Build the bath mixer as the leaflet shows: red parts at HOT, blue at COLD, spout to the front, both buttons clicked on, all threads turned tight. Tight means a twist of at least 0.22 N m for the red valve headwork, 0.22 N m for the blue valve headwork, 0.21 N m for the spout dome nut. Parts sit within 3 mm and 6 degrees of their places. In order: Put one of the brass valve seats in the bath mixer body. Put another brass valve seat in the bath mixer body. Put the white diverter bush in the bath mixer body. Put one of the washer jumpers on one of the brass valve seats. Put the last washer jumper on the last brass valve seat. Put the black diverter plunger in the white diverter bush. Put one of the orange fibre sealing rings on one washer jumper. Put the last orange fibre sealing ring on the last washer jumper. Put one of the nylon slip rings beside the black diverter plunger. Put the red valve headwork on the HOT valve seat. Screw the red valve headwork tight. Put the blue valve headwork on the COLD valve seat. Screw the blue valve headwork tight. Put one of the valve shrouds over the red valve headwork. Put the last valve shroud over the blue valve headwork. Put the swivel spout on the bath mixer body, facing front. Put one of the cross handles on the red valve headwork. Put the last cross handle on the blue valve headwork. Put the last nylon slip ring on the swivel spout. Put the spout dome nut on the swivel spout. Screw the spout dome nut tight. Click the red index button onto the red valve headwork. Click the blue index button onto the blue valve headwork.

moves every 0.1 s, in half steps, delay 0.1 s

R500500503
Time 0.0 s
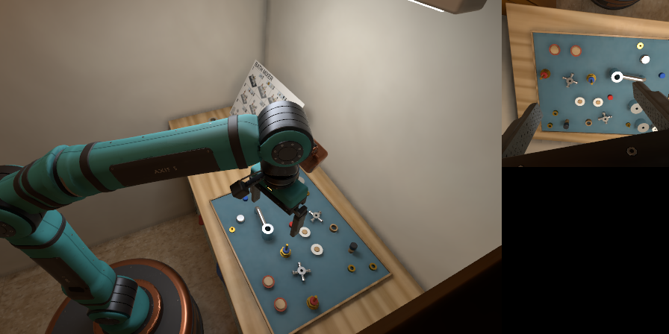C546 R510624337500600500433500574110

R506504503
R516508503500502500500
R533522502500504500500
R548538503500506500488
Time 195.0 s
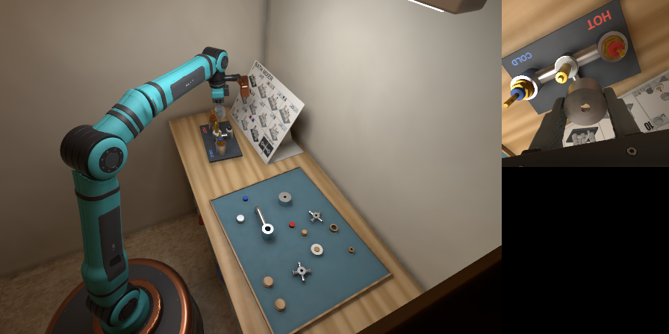C546 R461667503501600500485500599044

R446498560500470502500
R462502541502484500500
R477506523
R489506509
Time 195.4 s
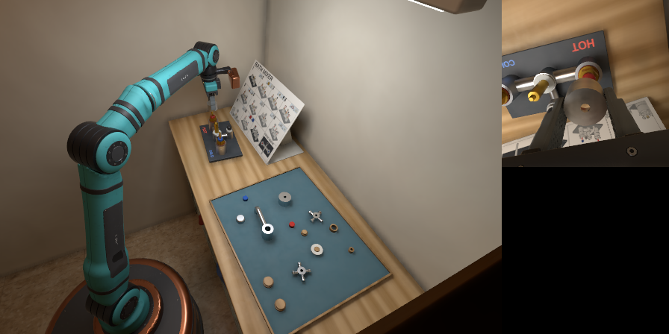C546 R454667511500600500472500596044

hold
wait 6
R499500498
hold
hold
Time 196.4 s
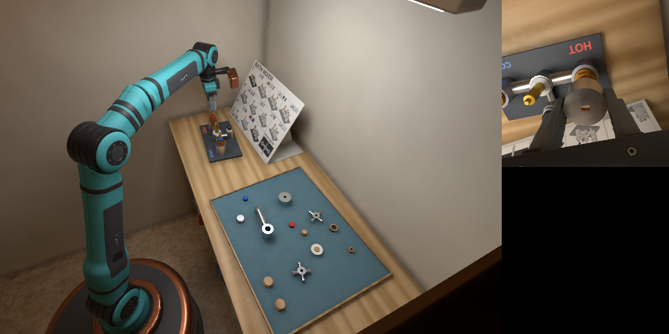C546 R453668511500600500472500596044

hold
R498510499
R498522499
R498536499
R498546499
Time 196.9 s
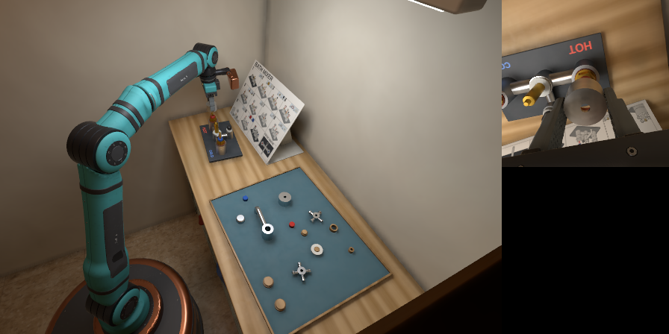C546 R453670511500600500472500596044

R500550500
R498552499
R498546499
R499538498
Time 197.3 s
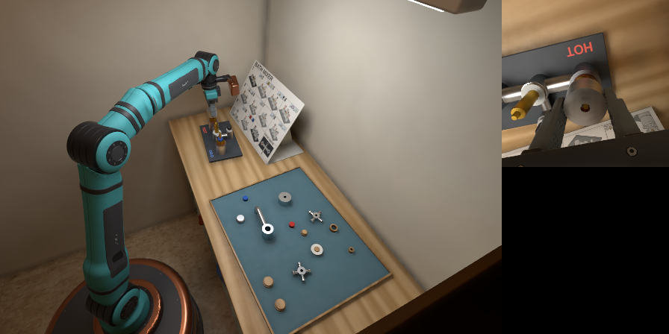C546 R453679511500600500472500596044

R498526499
R498518499500500500511
R498510499
hold
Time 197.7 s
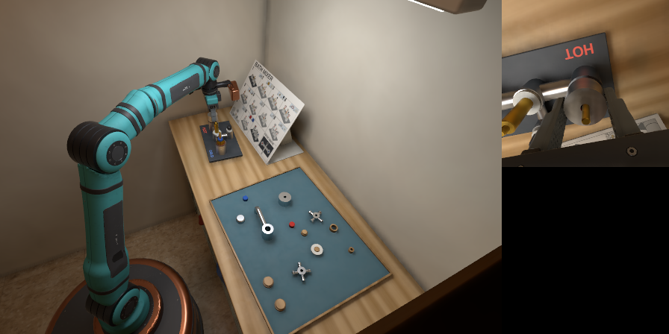C546 R453684511500600500472500596054

hold
R498498499
R498486499
R498470499
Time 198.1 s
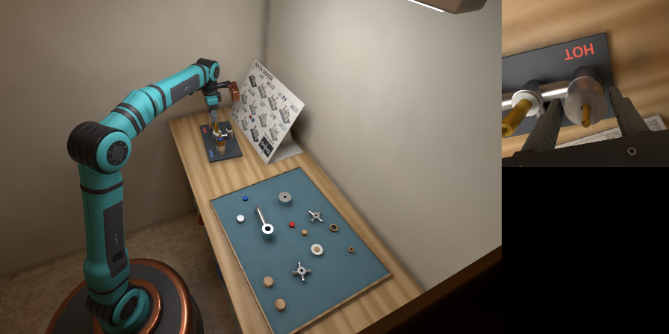C546 R454683511500600500472500596055

R502444494
R506426485
R523422457
R538436428
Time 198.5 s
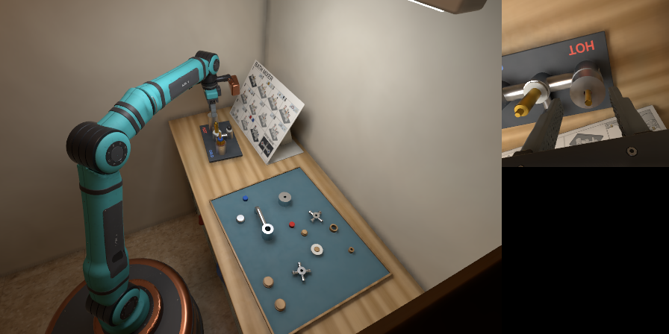C546 R455673509500600500472500596055

R554466401
R562496389
R566514384
R566520382
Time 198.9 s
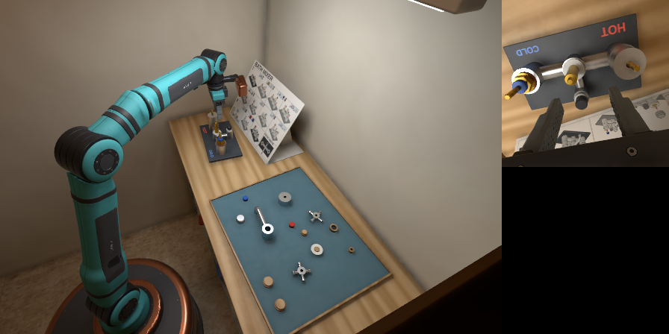C546 R465669491500600501472499596055

R568522382
R569522385
R569522385
R571520387
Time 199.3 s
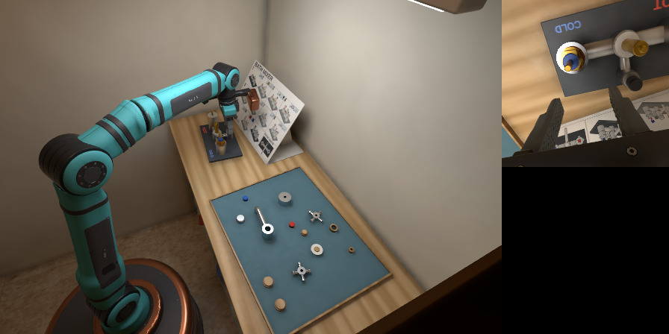C546 R477673471499600501472499596055

R573520388
R575522389
R576522389
R576522391
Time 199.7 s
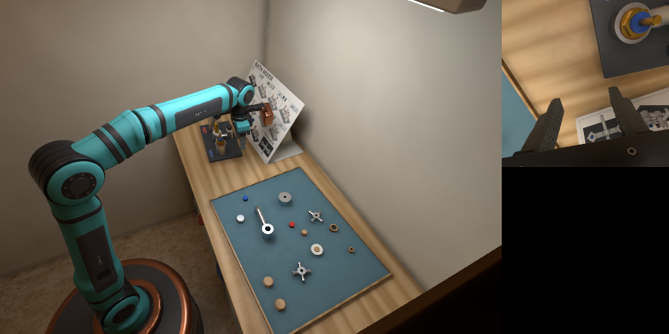C546 R491677452499600501472499596055

R578520392
R579522394
R581522395
R583522395
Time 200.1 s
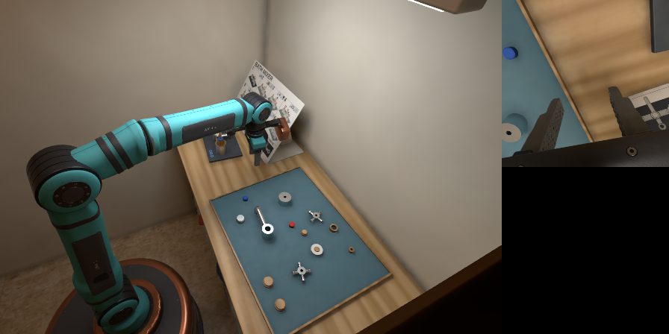C546 R504680433499600501472499596055

R583522395
R583522397
R578520404
R572520413
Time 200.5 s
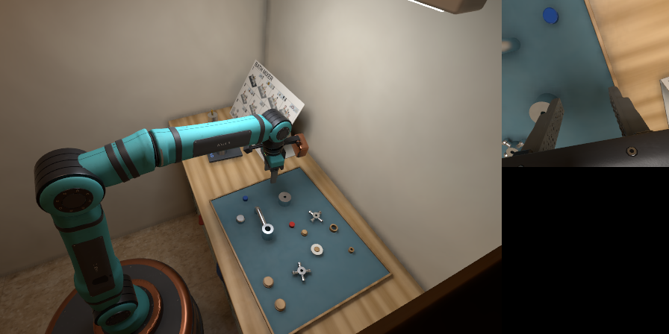C546 R519684415499600501472499596055

R559518428
R546518443
R530518463
R517516478
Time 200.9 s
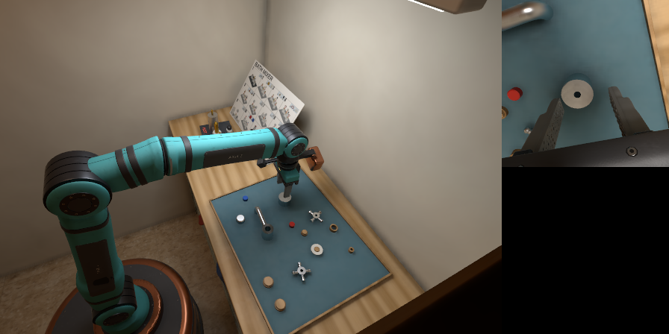C546 R528687404500600501472499596055

R507510490
hold
hold
hold
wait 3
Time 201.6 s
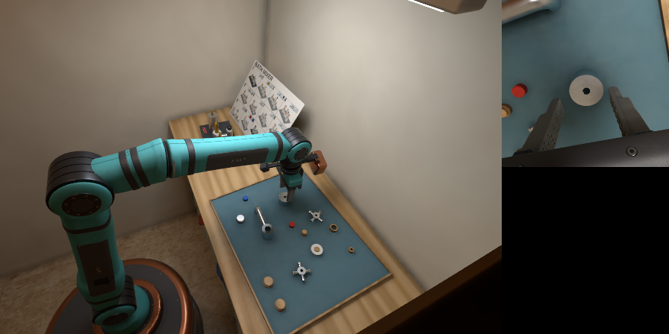C546 R529688403500600500472500596055

R497500503
hold
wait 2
R499512502
R499522502
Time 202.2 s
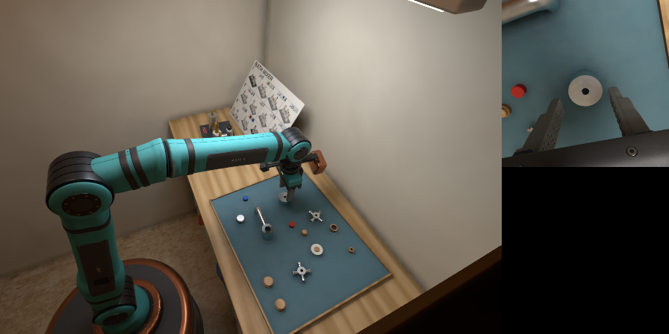C546 R529688403500600500472500596055

R499536502
R498542501
R498542501
R498534501
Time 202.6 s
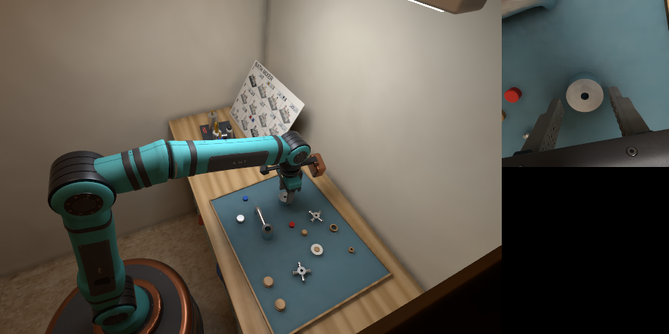C546 R529694403500600500472500596055

R498524499
R498516499
hold
R499504502
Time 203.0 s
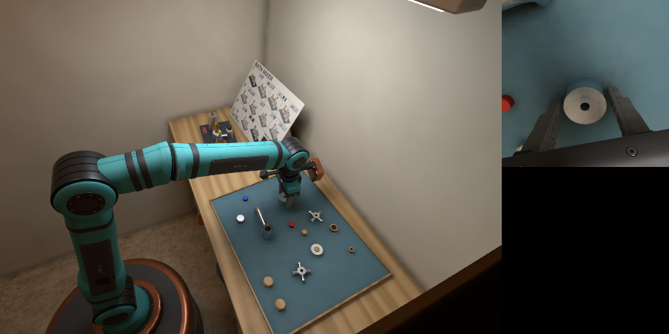C546 R529698403500600500472500596055

hold
R498502501500500500478
hold
hold
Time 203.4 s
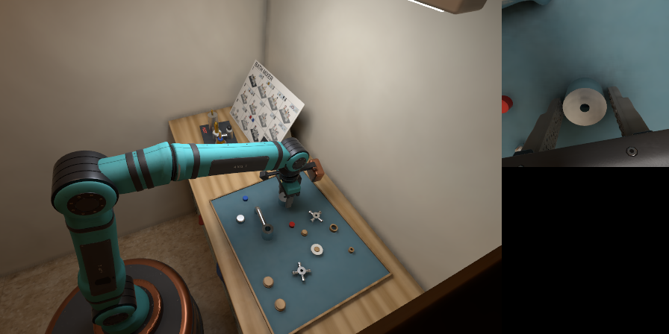C546 R529699403500600500472500596045

hold
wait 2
R494488505
R488476513
R470464531
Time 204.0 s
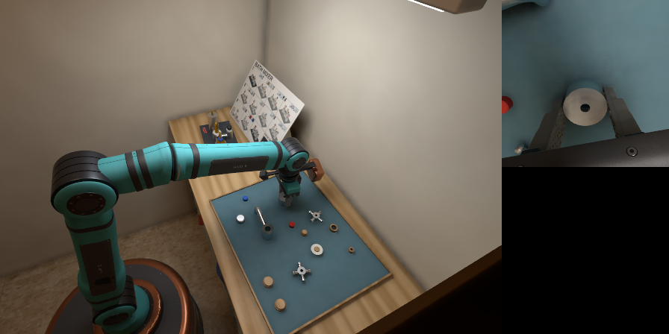C546 R528697404500600500472500596045

R452458550
R431454571
R418450586
R412452593
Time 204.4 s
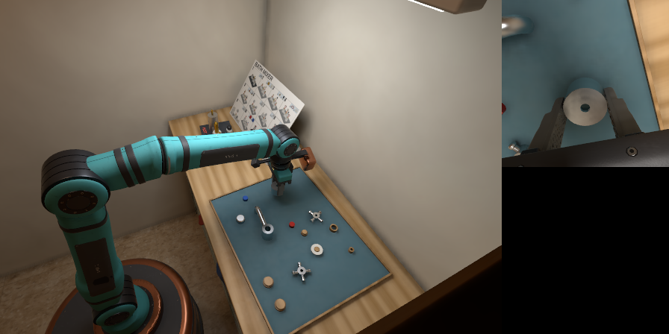C546 R518689414500600500472500596045

R409452596
R409454596
R408456598
R409456596
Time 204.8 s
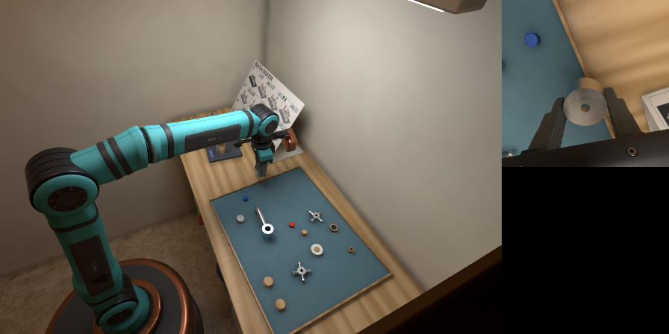C546 R503681431500600500472500596045

R409454596
R409454596
R408454598
R408456598
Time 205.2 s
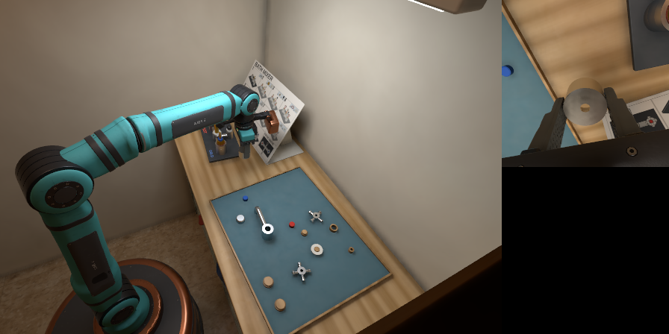C546 R488673447500600500472500596045

R411460597
R414464591
R420472585
R433482572
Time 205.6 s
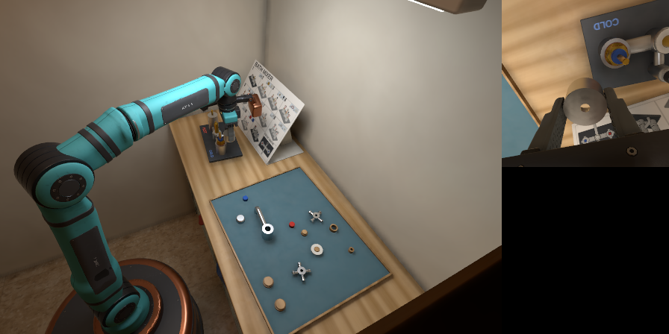C546 R473667463500600500472500596045

R445496559
R464508537
R479514521
R491512508
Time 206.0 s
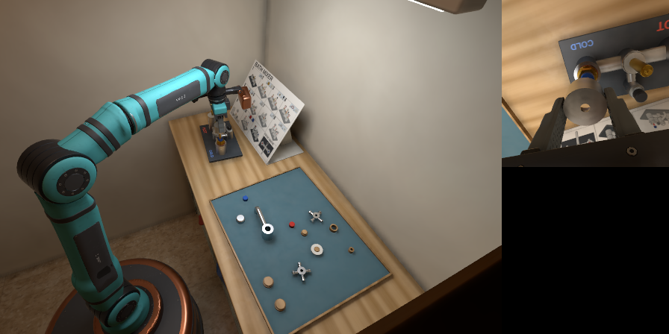C546 R466667470500600500472500596045

hold
hold
hold
R498512501
R498524499
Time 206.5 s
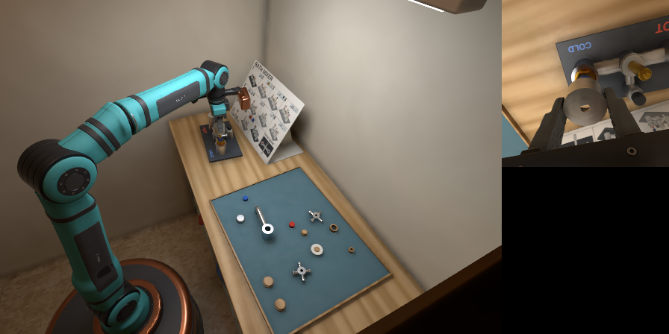C546 R466668471500600500472500596045

R498540499
R500548500
R499552502
R498552501
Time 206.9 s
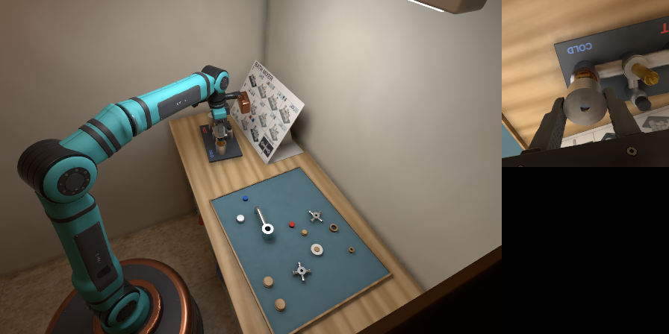C546 R466674471500600500472500596045

R498546501
R498538499
R498528499
R498520499500500500511
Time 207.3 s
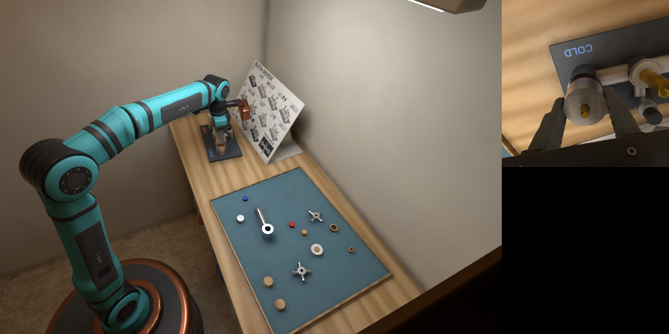C546 R466682471500600500472500596045

hold
hold
R498502501
R498500501
R498488501
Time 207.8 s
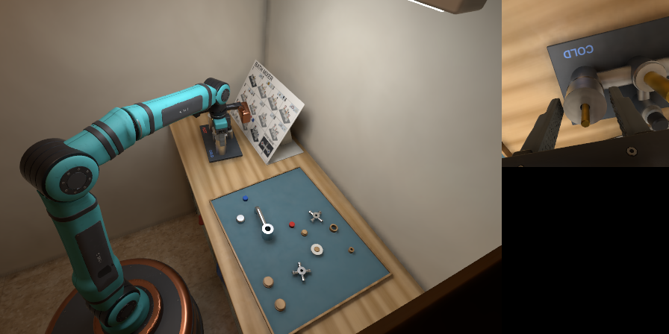C546 R466684471500600500472500596056

R500470500500502500500
R502442494500510500500
R506422485500524500500
R519422453500544500500
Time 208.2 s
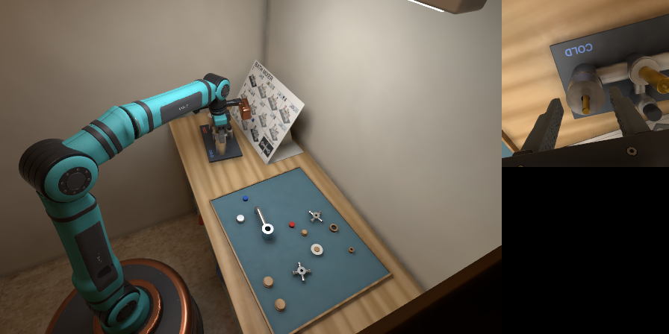C546 R466676470500600500477500597056

R533440421498560500500
R546472392498570500500
R550498379498574500497
R553516374500576500500
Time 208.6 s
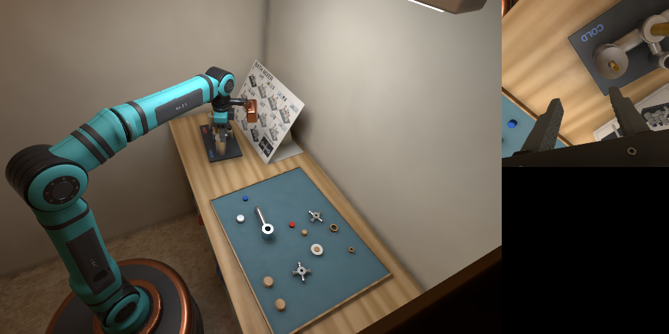C546 R473669454499600500515500599053

R555520372500576498500
R554522373498576499500
R554522374497576499497
R554524374497576499500
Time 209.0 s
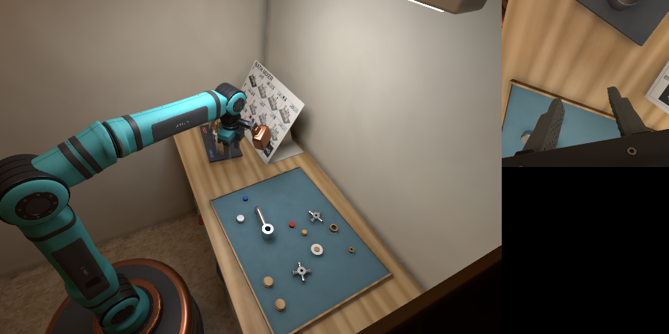C546 R483672432499600501558500582050

R555522373497576500500
R555524373497576500500
R556522373499572499500
R555524372498556499500
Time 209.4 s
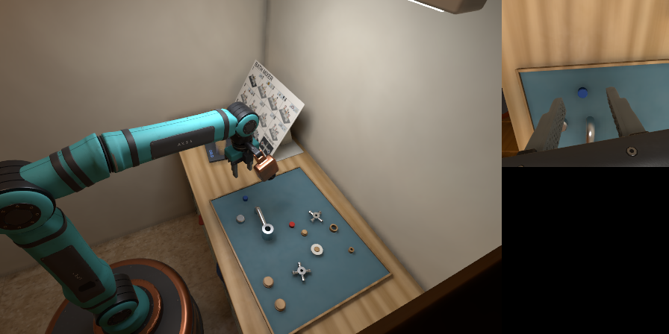C546 R492675410499600501588500548050

R557524371498534499500
R556524372
R557522374
R551522383496502499500
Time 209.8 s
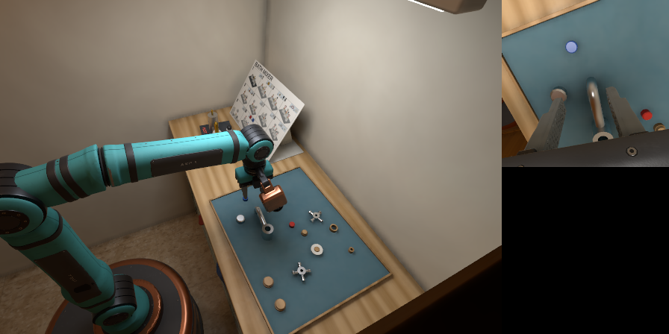C546 R502679388499600501594500534050

R548522392
R539522410
R532520427
R521520452
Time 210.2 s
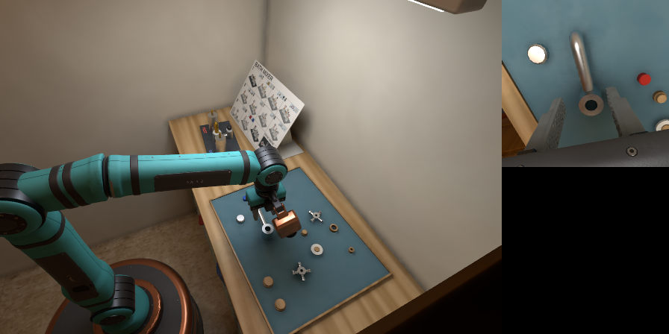C546 R509682372500600500594500534050

R513518471
hold
R501506496
hold
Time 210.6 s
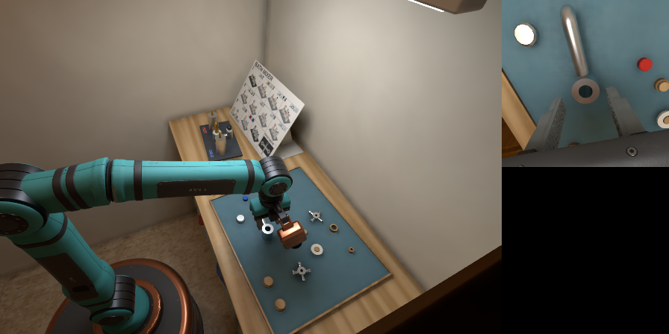C546 R511684368500600500594500534050

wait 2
R499514502
R499528502
R499544502
R497552501
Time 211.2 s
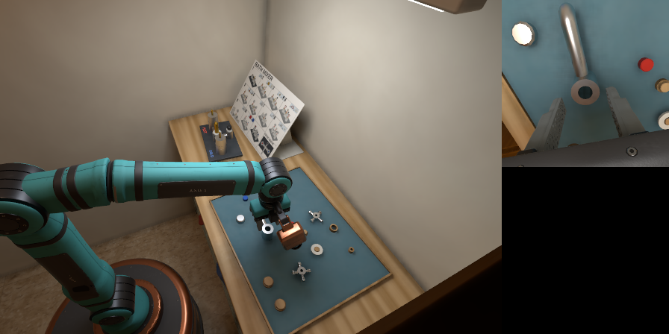C546 R511687368500600500594500534050

R497550501
R499542502
R499530502
R499520502
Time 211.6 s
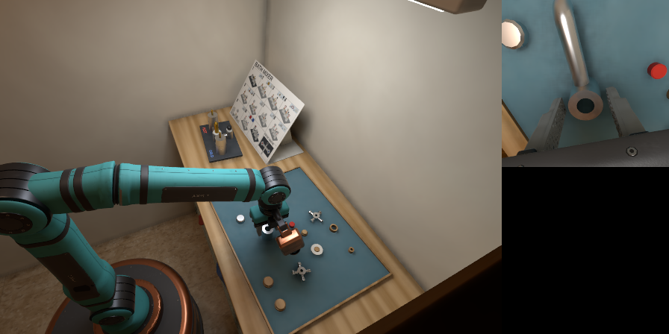C546 R511695368500600500594500534050

hold
hold
hold
R499502502500500500476
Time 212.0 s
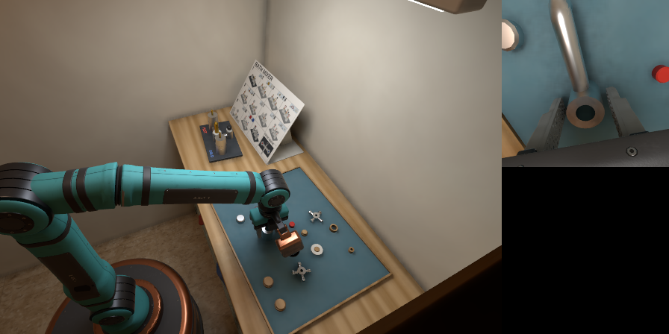C546 R511697368500600500594500534050

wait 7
R500502500
hold
hold
R497492508500496500500
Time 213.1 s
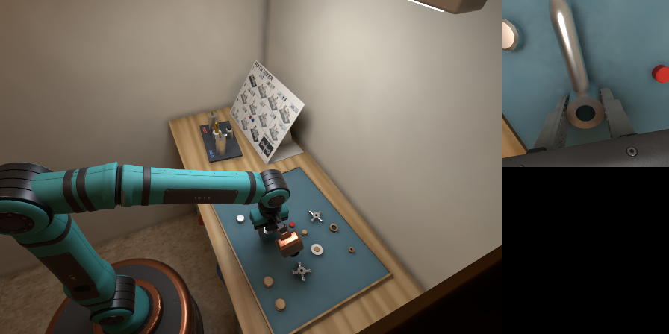C546 R511697368500600500594500534038

R494482517500488500500
R484470539500478500500
R473464563500468500500
R464460589502462501500
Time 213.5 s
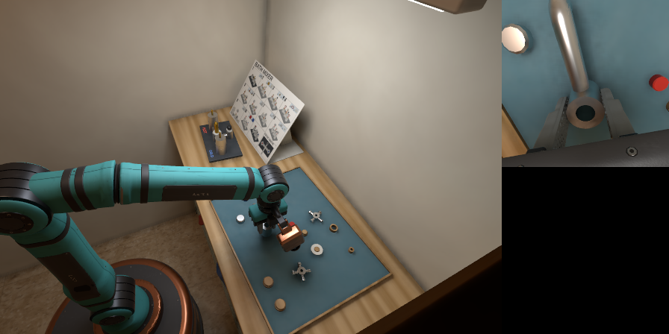C546 R509693373500600499590500544038

R456460608502460501500
R450462616502460501500
R448464619503460499500
R448466621503460500500
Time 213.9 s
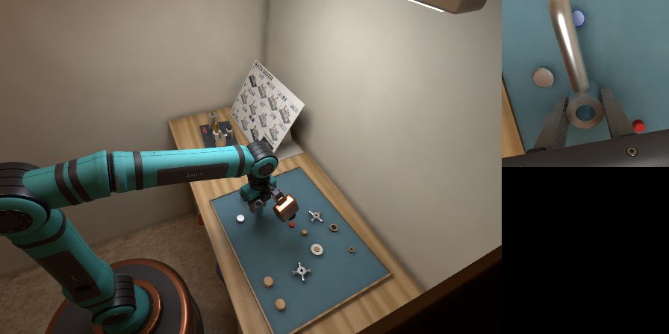C546 R501686392500600499577500564038

R449466622502460501500
R449468623501460501500
R450468623501460501500
R450468622501460502500
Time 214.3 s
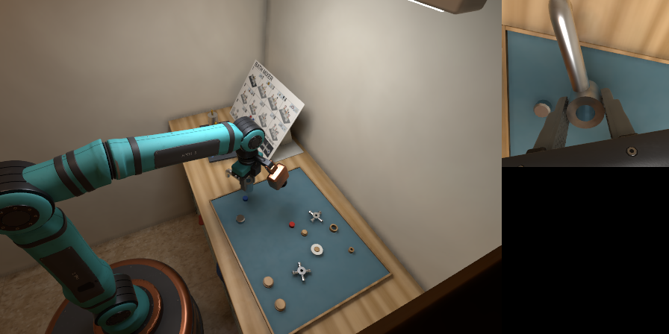C546 R493681412500600499559500581038

R448466622501460502500
R447466622501460502500
R449466622503460501500
R450468622503460501500
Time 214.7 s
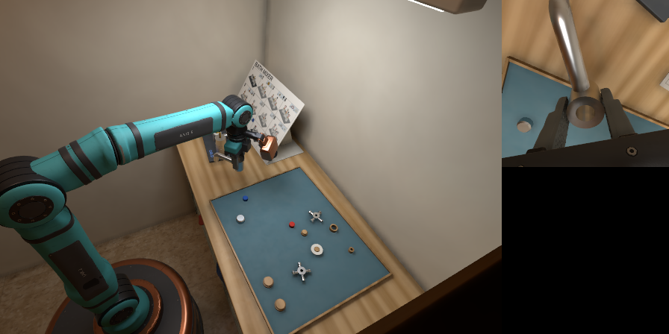C546 R484675433500600499538501593038

R448468621503460501500
R448468621501460502500
R448468622501460502500
R448466623500460502500
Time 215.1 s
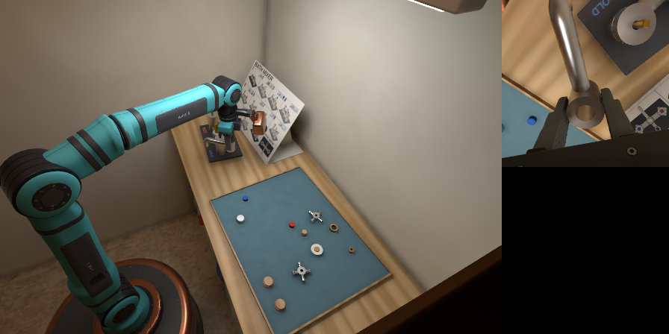C546 R475669453500600499515501599038

R449468623502460502500
R448470623502460502500
R449474621502460500500
R452484614500458500500
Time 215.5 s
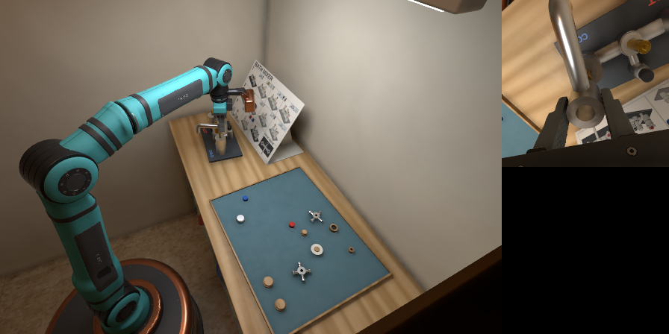C546 R467664474500600500490500600038

R456496602500460500500
R464512581502468502500
R474524558502476502500
R484526533
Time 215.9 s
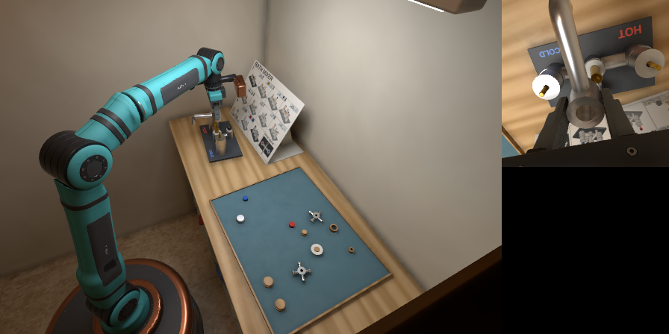C546 R460665489500600500470500595038

R491524516
R496516505
hold
hold
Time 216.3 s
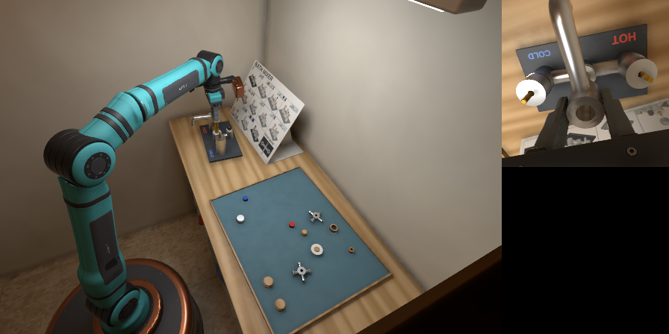C546 R460668491500600500468500595038

hold
hold
hold
R496498499
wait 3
R496506499
R496514499500502500500
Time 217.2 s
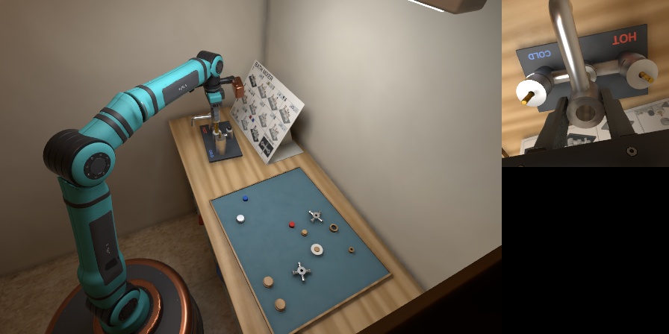C546 R460668491500600500468500595038

R496518499
R498518499
R498514499
R498510499
